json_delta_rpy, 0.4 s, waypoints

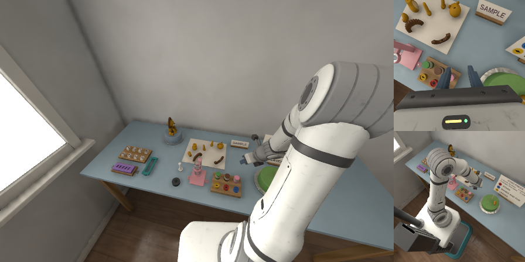R 456 -108 167, 38 19 -90, 35 -94 -5, 39. Base. Camera 8 152 778, 75 2 -66, 3 -100 0

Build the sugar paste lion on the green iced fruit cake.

{"arm": {"position": {"x": 60.4, "y": 129.5, "z": -31.8}, "rotation": {"roll": 0.5, "pitch": 3.1, "yaw": 5.5}}, "base": {"forward": 0.2, "left": 0.0, "turn_left": 0.0}}
